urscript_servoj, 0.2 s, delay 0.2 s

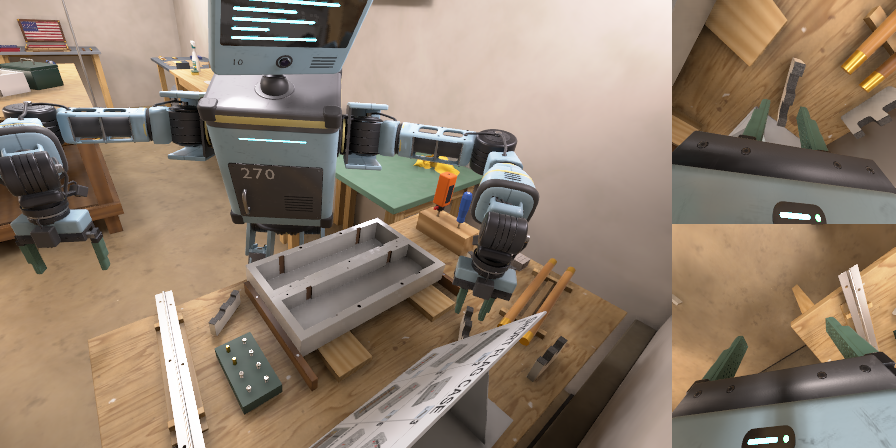R joints 121 71 -98 112 -87 90 -149, 436 -381 158, 1 0 -100, -17 99 0, 110. L joints 123 72 -111 95 93 -79 0, 467 473 102, 1 -1 -100, 37 93 -1, 39. Torso joints 457. Base. Camera 982 138 643, -84 4 -54, 1 100 6
servoj([2.1047, 1.2396, -1.7171, 1.9488, -1.5138, 1.5661, -2.6088]) # right
rq_move(0) # right
servoj([2.1415, 1.2625, -1.9457, 1.6602, 1.6288, -1.3851, -0.0045]) # left
rq_move(165) # left
set_torso([0.457])
set_base([0.000, 0.000, 0.0000])

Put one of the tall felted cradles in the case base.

servoj([2.0405, 1.2469, -1.9596, 1.6160, 1.6038, -1.2795, -0.0519]) # left
rq_move(172) # left
